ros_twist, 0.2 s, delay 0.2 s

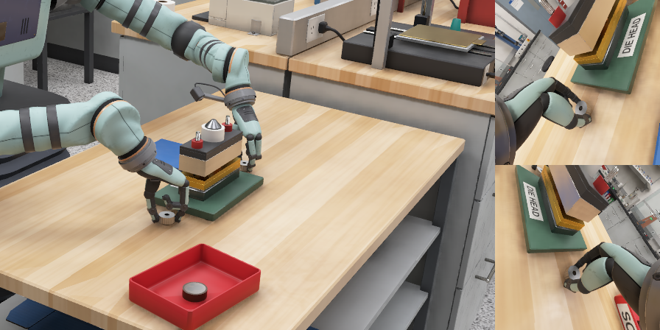R 609 -169 14, 0 0 -100, 80 60 0, 13, tips 13 21 105, 13 58 106, 5 37 62. L 610 126 15, 0 0 -100, -86 51 0, 14, tips 13 -21 105, 13 -58 105, 5 -37 63. Base. Camera 1242 -1230 619, -39 84 -38, 89 45 8

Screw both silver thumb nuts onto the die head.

right_twist: {linear: {x: 0.000, y: 0.000, z: 0.000}, angular: {x: 0.00, y: 0.00, z: 0.00}}
right_gripper: {position: 0.000}
right_thumb: {thumb_x: 0.003, thumb_y: 0.042, thumb_z: -0.008}
right_index: {index_x: 0.007, index_y: -0.038, index_z: -0.008}
right_middle: {middle_x: 0.000, middle_y: -0.002, middle_z: -0.017}
left_twist: {linear: {x: 0.000, y: 0.000, z: 0.000}, angular: {x: 0.00, y: 0.00, z: 0.00}}
left_gripper: {position: 0.000}
left_thumb: {thumb_x: 0.003, thumb_y: -0.040, thumb_z: -0.014}
left_index: {index_x: 0.007, index_y: 0.044, index_z: -0.016}
left_middle: {middle_x: 0.000, middle_y: -0.004, middle_z: -0.015}
cmd_vel: {linear: {x: 0.000, y: 0.000}, angular: {z: 0.00}}
